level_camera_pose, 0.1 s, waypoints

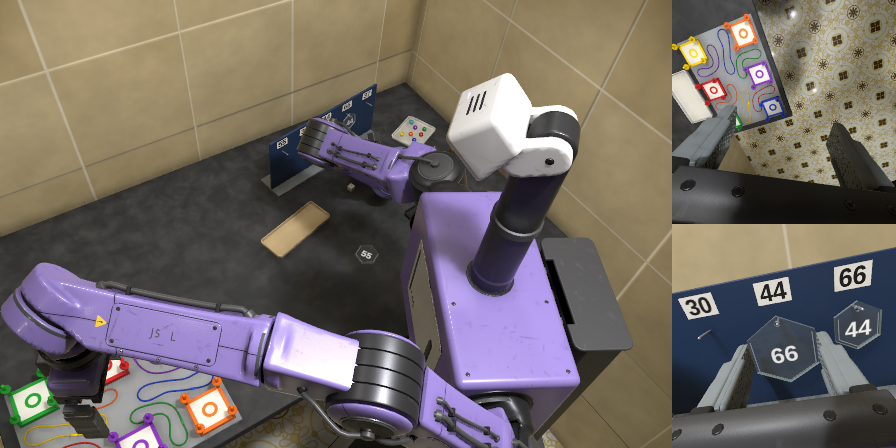R 63 1159 1206, -67 6 74, 74 0 68, 65. L -255 765 317, 0 100 0, 6 0 -100, 94. Base. Camera 2049, 5 78 62, 100 -6 0
R516790552433506574574500568065 L436691329500600500506500400094 B500500500

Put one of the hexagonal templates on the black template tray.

R519790549433507574574500568055
